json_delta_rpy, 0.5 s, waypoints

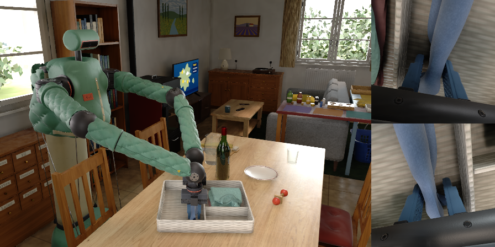R 1006 -293 22, 0 0 -100, 89 46 0, 30. L 932 -152 23, -1 0 -100, -89 -46 0, 30. Base. Camera 1547 -1337 811, -47 83 -30, 87 49 0

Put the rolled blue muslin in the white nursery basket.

{"right": {"position": {"x": 5.2, "y": 2.3, "z": 31.0}}, "left": {"position": {"x": 5.2, "y": 2.5, "z": 30.8}, "rotation": {"roll": 0.0, "pitch": -0.1, "yaw": 0.0}}, "base": {"forward": 0.0, "left": -0.1, "turn_left": 0.0}}
